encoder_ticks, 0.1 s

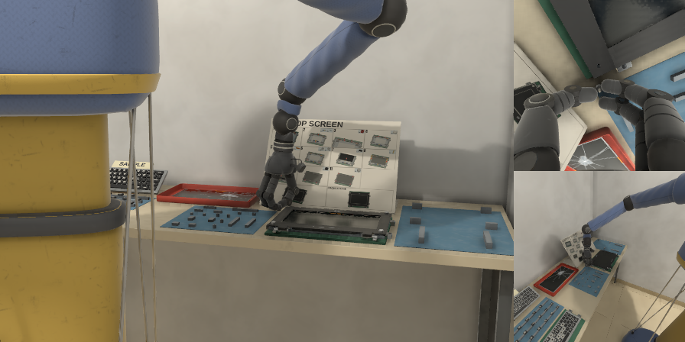R joints 57 65 -87 89 -59 -10 -17, 656 -549 2, 3 8 -100, -60 80 5, 3, tips 0 -14 158, 15 12 160, -15 10 159. Torso joints 916. Base. Camera -1107 -268 442, 98 -12 -18, -12 -99 0
2698,2788,1054,3066,1379,1938,1858,3,0,-14,158,15,12,160,-15,10,159,916,0,0,2048

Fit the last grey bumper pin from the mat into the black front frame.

2703,2793,1058,3074,1369,1939,1862,1,0,-13,158,15,10,159,-15,9,159,916,0,0,2048
